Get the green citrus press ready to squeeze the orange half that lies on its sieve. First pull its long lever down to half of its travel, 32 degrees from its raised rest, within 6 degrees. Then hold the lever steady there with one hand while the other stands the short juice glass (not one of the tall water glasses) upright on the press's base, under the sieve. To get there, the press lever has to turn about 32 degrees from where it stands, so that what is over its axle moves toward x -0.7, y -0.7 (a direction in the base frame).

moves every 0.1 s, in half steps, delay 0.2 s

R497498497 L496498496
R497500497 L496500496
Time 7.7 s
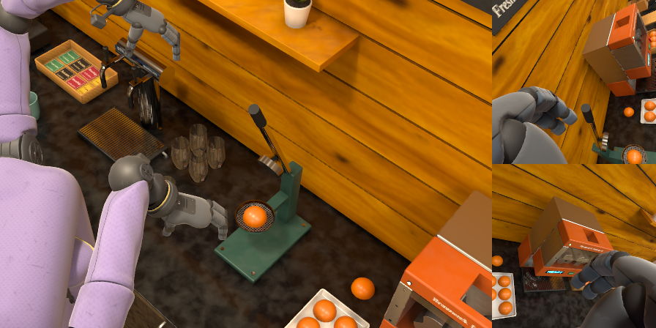C550 R480742416500600501600500505083t517489604i526592607m507592607e445711339 L454720513499600500400499495083t517511604i526408607m507408607e373717536

R496508496e506518500 L497508497e501510499
R496520496e508534500 L497520497e500520497
R498532496e509544503 L498530496e500530497
R497538497e507548501 L498536496e500538500
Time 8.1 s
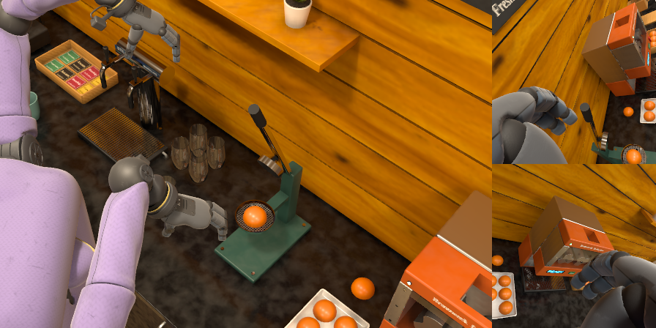C550 R480744416500600501600500505083t517489604i526592607m507592607e445712339 L454722513499600500400499495083t517511604i526408607m507408607e373718536

R497546497e508552500 L496546496e500546503
R497548497e508552500 L496548496e499548504
R497540497e506548500 L497540497e500540500
R496538496e504546501 L497536497e501538499
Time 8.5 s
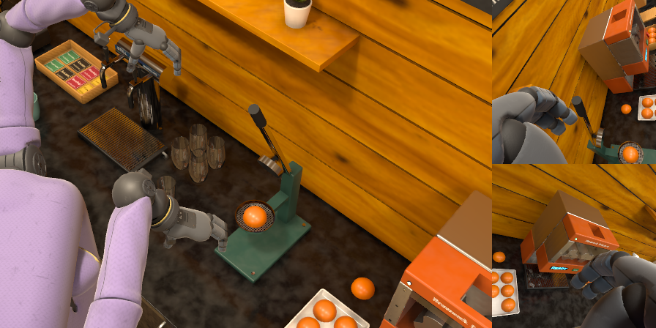C550 R481754416500600501600500505083t517489604i526592607m507592607e447723339 L454732513499600500400499495083t517511604i526408607m507408607e372726537

R496538496e504546501 L496536496e501540499
R498538496e504546501 L496538496e503540500
R498540496e504546501 L497540497e501542501
R497538497e504544501 L497536497e503538500
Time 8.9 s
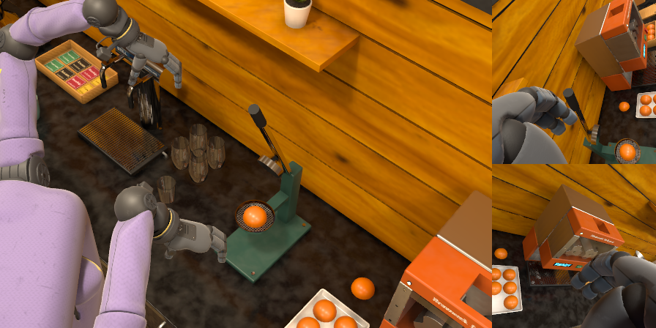C550 R480763416500600501600500505083t517489604i526592607m507592607e448733339 L454741513499600500400499495083t517511604i526408607m507408607e372736537

R497538497e504542501 L497536497e503538500
R497534497e503540500 L498534496e501536499
R496534496e504542501 L498536496e501538499
R496536496e504544501 L496536496e503540500
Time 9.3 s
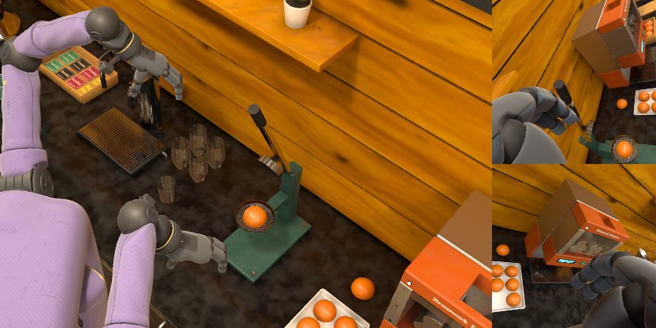C550 R481772416500600501600500505083t517489604i526592607m507592607e449743339 L454750513499600500400499495083t517511604i526408607m507408607e372745537

R497540497e504544501 L496538496e503542500
R497540497e504544501 L497538497e503540500
R497536497e504544501 L497536497e503538500
R497536497e506544503 L497536497e503540500
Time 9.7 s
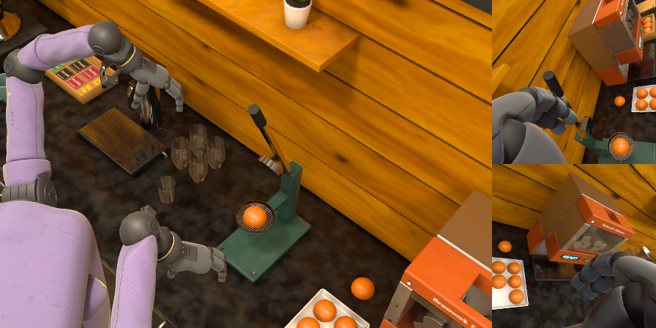C550 R480781416500600501600500505083t517489604i526592607m507592607e450752339 L454759513499600500400499495083t517511604i526408607m507408607e372754537

R497538497e506546503 L496536496e503540500
R497532497e504542501 L496530496e503536497
R497520497e503534503 L497520497e503528494
R497508497e503520503 L497508497e501514496
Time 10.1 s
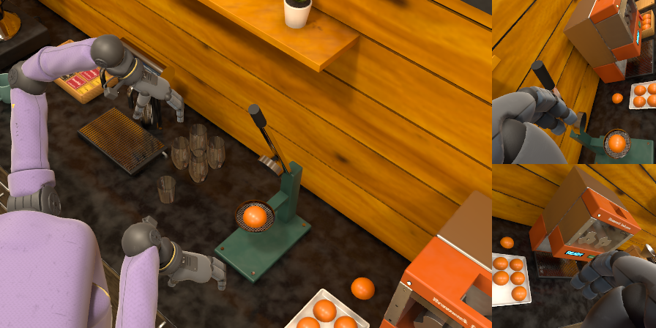C550 R480790416500600501600500505083t517489604i526592607m507592607e451762340 L454767513499600500400499495083t517511604i526408607m507408607e373763537

R496500496e501508501 L496500496
hold
hold
hold
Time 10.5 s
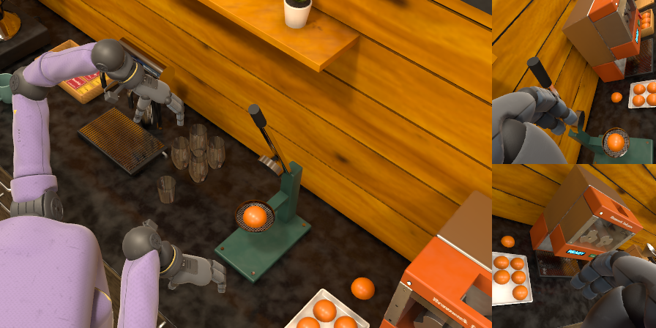C550 R480792416500600501600500505083t517489604i526592607m507592607e451767340 L454769513499600500400499495083t517511604i526408607m507408607e373767536

hold
L510500504493496490500
L524502512482492478500
L536502520472488468500
L545502528465486462500
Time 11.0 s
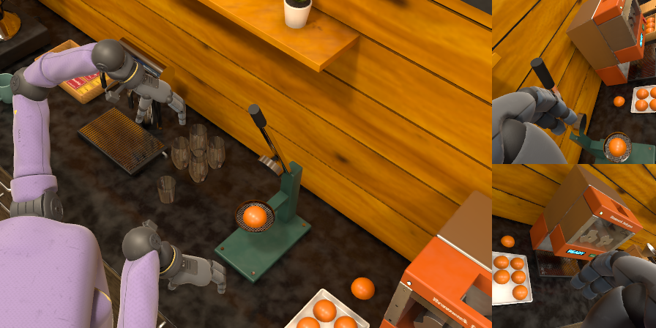C550 R480792415500600501600500505083t517489604i526592607m507592607e451767340 L456770514504600496400504493083t517511604i526408607m507408607e373768537

L551504531458484458500
L553502531453484456500
L555502529452486458500
L558504529450488459500
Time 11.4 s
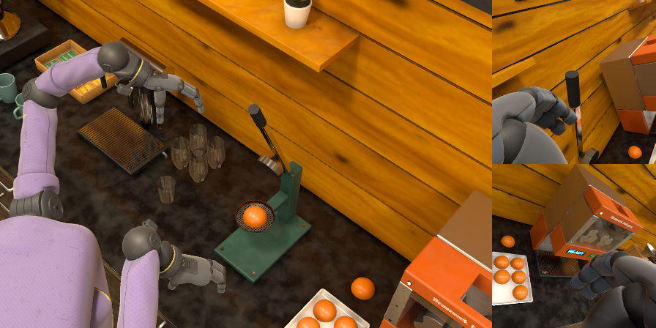C550 R480792416500600501600500505083t517489604i526592607m507592607e451767340 L468771520535589470407528476083t517511604i526408607m507408607e374784545

L558504526450490459500
L560506523449492461500
L560506518451494462500
L561508513452496461500
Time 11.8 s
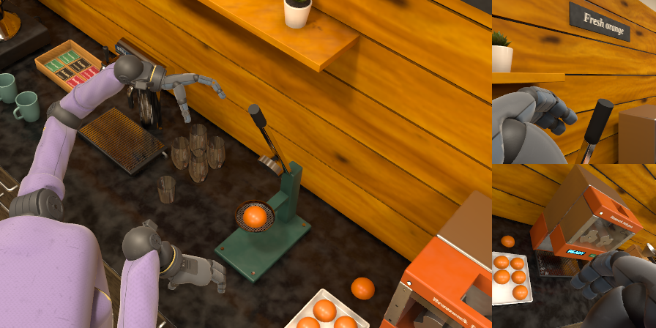C550 R480792416500600501600500505083t517489604i526592607m507592607e451767340 L482771527562557446422542455083t517511604i526408607m507408607e384809550

L555508508458498463500e535562486
L548508504464500469500
L538506500472500477500
L528504496481500482500
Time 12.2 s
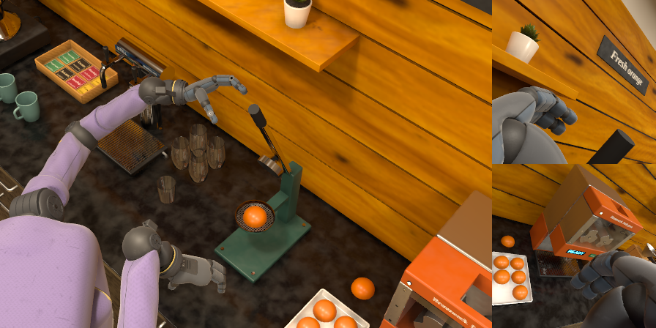C550 R480792416500600501600500505083t517489604i526592607m507592607e451767340 L496773530574517434435543438083t517511604i526408607m507408607e393826548

L513500495490500490500
R497498497 L501498496
hold
hold
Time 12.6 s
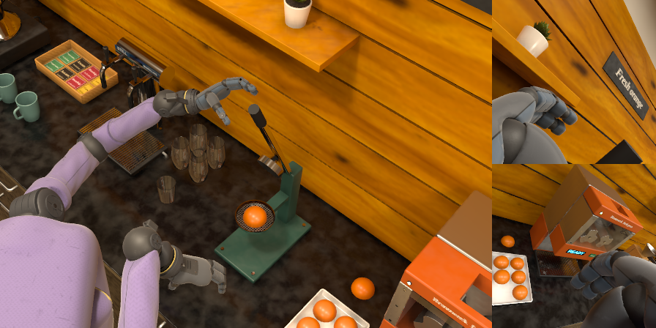C550 R480792416500600501600500505083t517489604i526592607m507592607e451767340 L501773530574500433439542433083t517511604i526408607m507408607e399834545

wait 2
L496496496
L494494495
L494494495
hold
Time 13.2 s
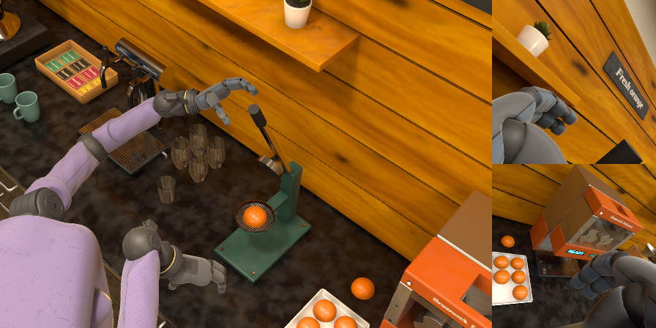C550 R480792416500600501600500505083t517489604i526592607m507592607e451767340 L501773529574500433439542433083t517511604i526408607m507408607e399834545

hold
L509496487t500498501i500502500m500502500
L525496477500500497500t500489501i500512500m500512500
L534496466
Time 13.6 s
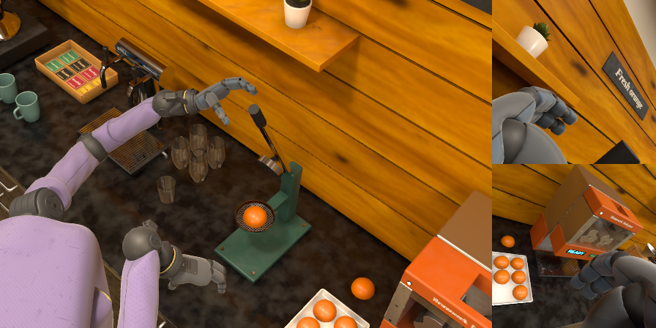C550 R480792416500600501600500505083t517489604i526592607m507592607e451767340 L501773529574500433439542433083t517511604i526408607m507408607e399834545

L538496462t500487501i500512500m500512500
L534494463t500488500i500512500m500512500
L527496468t500488500i500512500m500512500
L522496474t500489500i500512500m500512500
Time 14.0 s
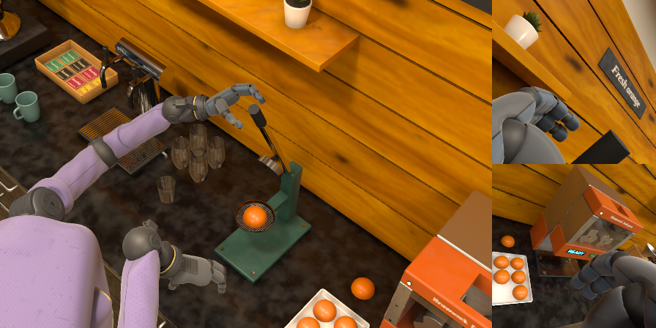C550 R481792416500600501600500505083t517489604i526592607m507592607e451767340 L509773523574500433440543433064t517500606i526420607m507420607e408835541

L515496481t500489500i500512500m500512500
L505496488t500490500i500512500m500512500
L500498494t500491500i500513500m500513500
Lt500490500i500508500m500508500
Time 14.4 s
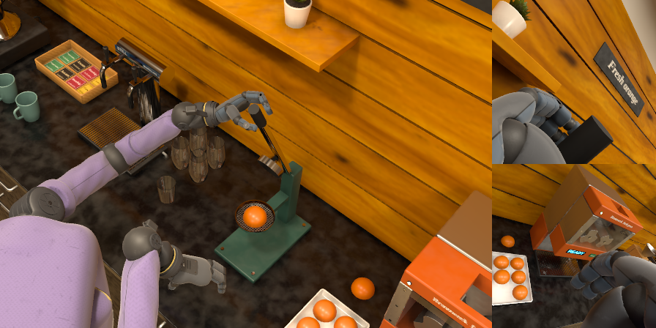C550 R480792416500600501600500505083t517489604i526592607m507592607e451767340 L514773518574500433440543433036t517486606i526435607m507435607e416837537

L494498495501500499500t500490500i500506500m500506500
L484506482506500497500t500497499i500504499m500502499
L472516468510500493500t501489496i500510496m500506498
L457528452514500488500t502482492i500519491m500512495
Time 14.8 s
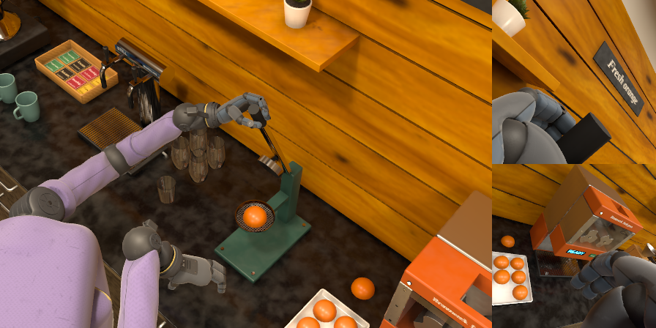C550 R480792416500600501600500505083t517489604i526592607m507592607e451767340 L515773518574499433440543433013t517475606i526446607m507446607e416837537

L448538441516500485500t502479490i500523489m500515494
L446544441516500485500t502480490i500524488m500515494
L446548444516502485500t503480490
L450550448516502485500t503479490i500523488
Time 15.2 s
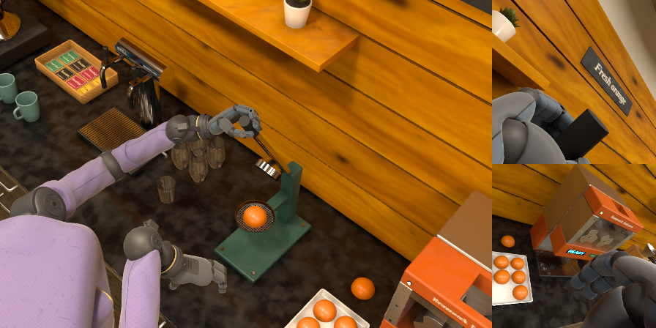C550 R481792416500600501600500505083t517489604i526592607m507592607e451767340 L508778510575500434444554437007t517467603i526445607m507445607e411844536

L452554449518500484500
L453556451516500485500i500522489
L454560452516500485500t503481490i500521489m500512495
L457562455516500485500t502482491i500521490
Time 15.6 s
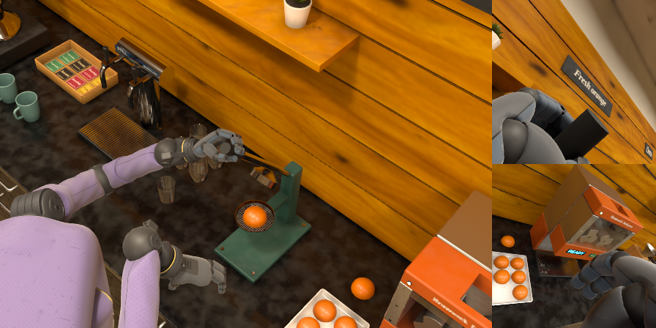C550 R480792416500600501600500505083t517489604i526592607m507592607e451767340 L499789499574500433450567445006t517468603i526446606m507446606e403856532

L459562459516500485500
L465558464515500487500
L471552470512500487500
L475542477508500491500
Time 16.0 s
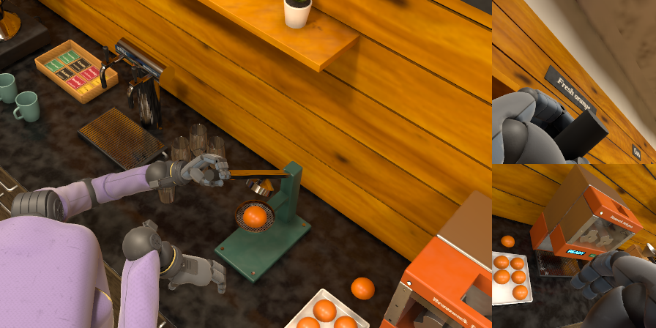C550 R480792416500600501600500505083t517489604i526592607m507592607e451767340 L491801490574500433459578454006t517468603i526446606m507446606e393865527

L481534482507500496500
L488520489506500497500
L491510495
hold
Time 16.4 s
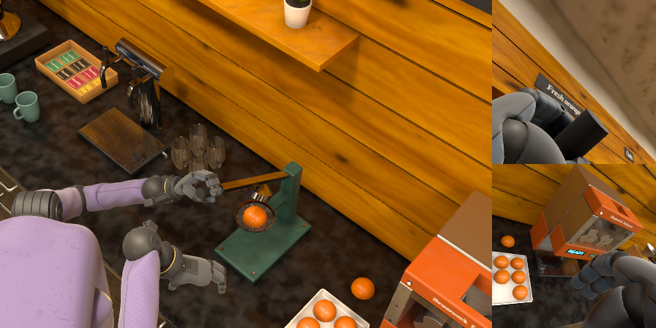C550 R480792415500600501600500505083t517489604i526592607m507592607e451767340 L486810486574500433464584460006t517468603i526446606m507446606e386868525

hold
L493504499t502485494i500516493m500509497
L492504500t501495498i500506498m500503499
Lt500501500i500499500m500499500
L490504502t500503500i500497500m500497500
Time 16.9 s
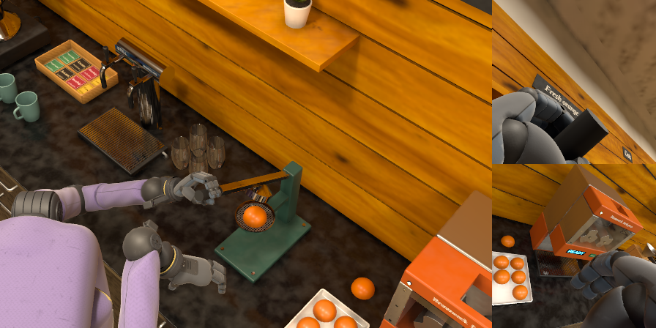C550 R481792415500600501600500505083t517489604i526592607m507592607e451767340 L486811485574500433465585461006t517468603i526446606m507446606e386868525

Lt500505500i500496499m500496499
L489500506t500520502i500485499m500487499
L477500516t500531503i500471498m500477499
L463498528t500533502i500461496m500465498
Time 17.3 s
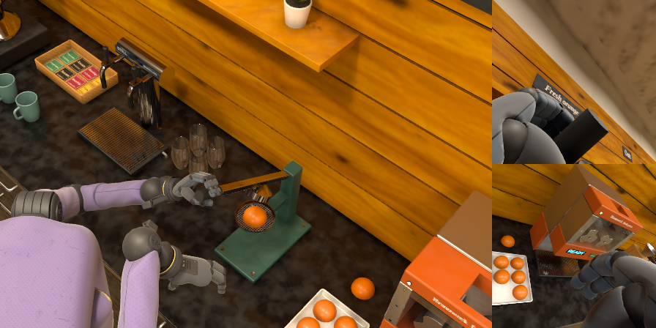C550 R480792415500600501600500505083t517489604i526592607m507592607e451767340 L485811486574500433464585461017t517472603i526439607m507439607e385868525

L452498540i500476499m500477499
R497498500501498499500 L445504547t500513498i500491500m500491500
R499500513504494496500 L447524554494498503500t500506498i500501501m500501501
R500500527507488496500 L457546558490496505500
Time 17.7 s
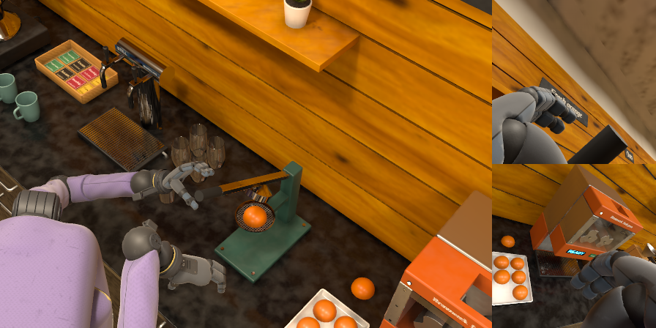C550 R480792416500600501600500505083t517489604i526592607m507592607e451767340 L477812494574500433464585461083t517506606i526406605m507406605e375864529

R500502541511480494500 L463566564488494508500
R503502549515474490500 L467578568488492510500
R505504556518470487500 L466582569488490510500e446494479
R505506562521468487500 L466582569485490510500
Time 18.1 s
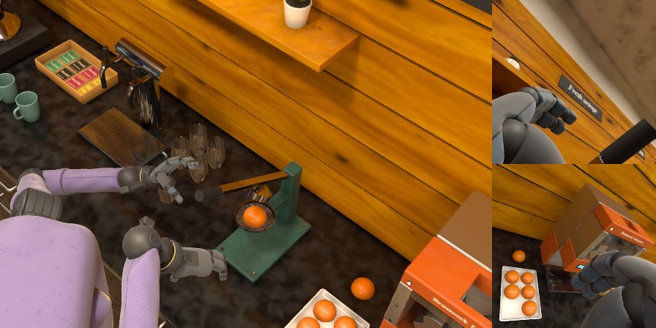C550 R481792424504600507599495516083t517489604i526592607m507592607e453768342 L468824508577499436462580453083t517510604i526407606m507407606e357858530

R505506562522468488500 L464582571486488512500
R503504558522468488500 L461578571488488510500
R505504554521466487500 L459576571486488512500
R505506551522466485500 L459574571488488513500
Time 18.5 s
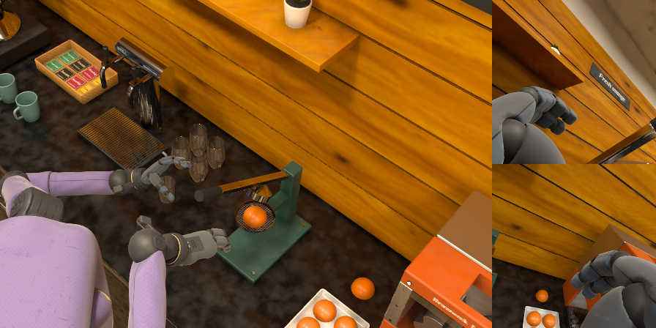C550 R483794438510597524591481538083t517489604i526592607m507592607e456774344 L460842524582500443460571442083t517511604i526407606m507407606e346856526

R503506549522468485500 L456574571488486513500
R500506547522468485500 L454574572488484513500
R500506544522466485500 L453572571488484516500
R497506541522466485500 L454572569486486517500
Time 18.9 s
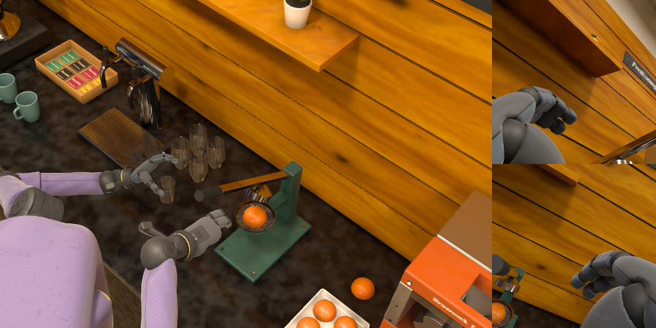C550 R484795451512590542576464555083t517489604i526592607m507592607e460783345 L451860541587502451460561431083t517511604i526408606m507408606e340853523

R494506538521468484500 L454572569484486518500
R494506536521470481500 L453574568482484519500
R493506534522470479500 L451578567480484522500
R490506531523472478500 L454580561477484522500
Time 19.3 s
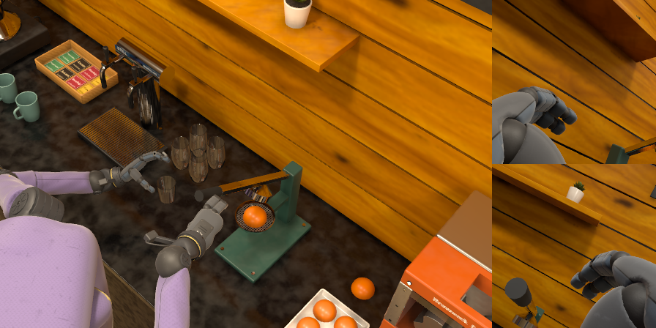C550 R484797461510581558555447564083t517489604i526592607m507592607e463793347 L441876558591509461461547421083t517511604i526408606m507408606e338852523

R488504527522476479500 L458582557474484522500
R487504523521478481500 L462584552473484524500
R488502519518482484500 L468578544472486521500
R486500515514486485500 L476568532474488516500
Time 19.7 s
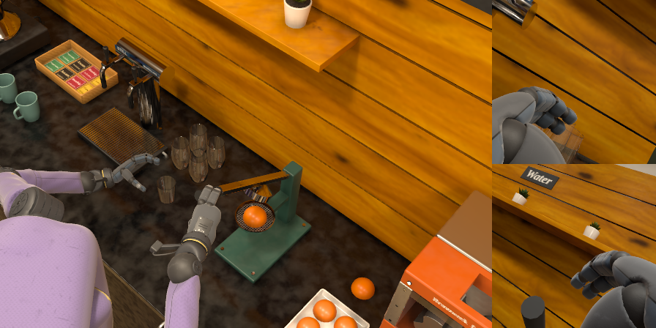C550 R482798468509568573532429563083t517489604i526592607m507592607e465802349 L431896572593519469465525409083t517511604i526408606m507408606e340851525

R488500510511490488500 L481554523476490514500
R490500507511492491500 L486538515482494511500
L493520504492496506500
R496498499
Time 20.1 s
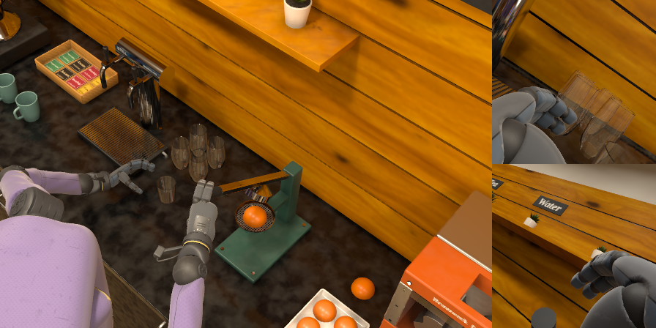C550 R481799472508560580518420558083t517489604i526592607m507592607e465805351 L426910579593524473472503404083t517511604i526408606m507408606e345852528

hold
hold
hold
hold
R496496496 L499496499
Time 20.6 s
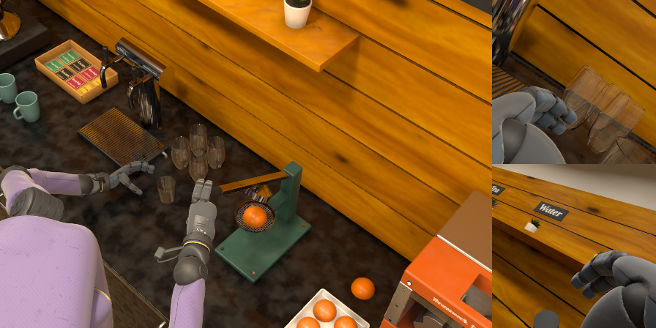C550 R480799473508558581516419556083t517489604i526592607m507592607e465806352 L426912580593525474473501404083t517511604i526408606m507408606e346853528

R494494495
hold
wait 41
R499506516t500505501i500494500m500494500 L519498491499500501500
R501516537t500511501i500488500m500488500 L540502483
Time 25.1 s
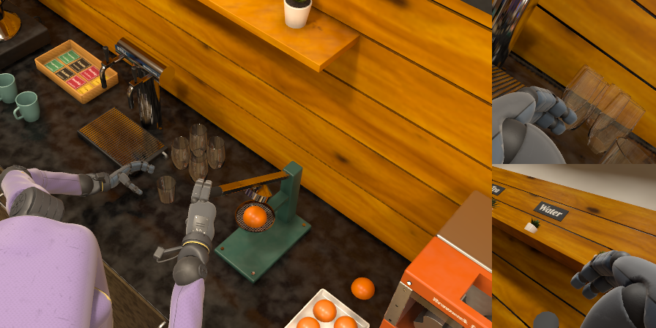C550 R480798472508558581516419556083t517489604i526592607m507592607e465806352 L426912580593525474473501404083t517511604i526408606m507408606e346853528

R503524547499500499500t500511501i500488500m500488500 L554506480
R503526544t500513500i500488500m500488500 L560508480
R501522534t500512500i500488500m500488500 L557508480
R499518521t500513500i500488500m500488500 L552510480
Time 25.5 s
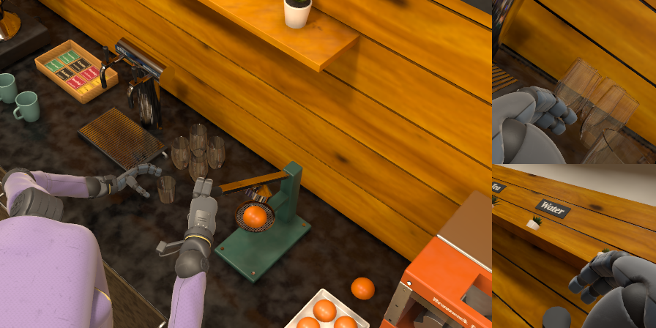C550 R481802479508559581516419557068t517498606i526582607m507582607e464807359 L434913577593526474473500404083t517511604i526408606m507408606e348856528

R497508509t500513500i500488500m500488500 L542508484
Rt500512500i500488500m500488500 L529504489
R497496497t500510500i500488500m500488500 L512500492
Rt500509500i500487500m500487500 L501498496
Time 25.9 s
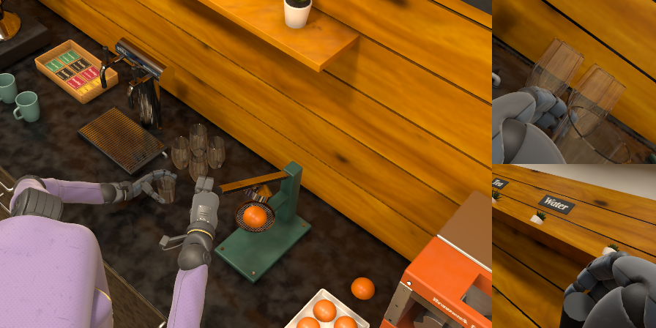C550 R481806485508559581516419557040t517513606i526568607m507568607e463808364 L446916574593526474473500404083t517511604i526408606m507408606e355861526

Rt500509500i500494500m500500499
Rt500497500i500492499m500502499
Rt501507498i500492497m500494498
Rt501518494i500483494m500489496
